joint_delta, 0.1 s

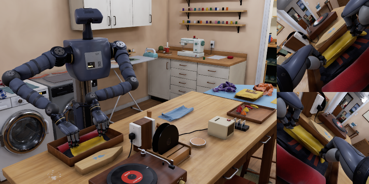R joints 48 72 -81 102 49 -19 30, 514 -329 55, 12 8 -99, 92 37 15, 0, tips 14 43 124, 19 51 126, 4 47 124, -13 47 122, -28 49 109. L joints 54 -8 -93 80 8 -85 93, 482 -169 55, 15 -3 -99, -99 1 -15, 0, tips 14 -45 125, 20 -53 126, 4 -52 126, -12 -47 121, -28 -48 109. Torso joints 817. Base. Camera 1726 -776 734, -78 55 -30, 58 81 -2

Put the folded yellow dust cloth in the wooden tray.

R467505511503458515531500t505528486i500481492m500497498r500500500l500500500 L470497503500469494499500t504472486i499520492m501509495r500500500l500500500 B500500500
